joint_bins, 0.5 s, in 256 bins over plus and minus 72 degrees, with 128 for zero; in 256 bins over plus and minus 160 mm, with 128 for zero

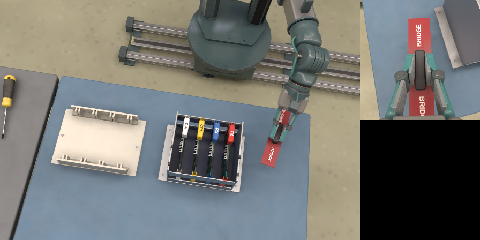R joints -13 92 84 87 -22 -53 -148, 819 102 100, 68 -15 -72, -22 -98 0, 15. Torso joints 607. Base. Camera 1265 -161 1182, -38 -1 -92, -14 99 4

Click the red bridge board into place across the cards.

130 136 165 165 101 92 176 0 128 128 128 128
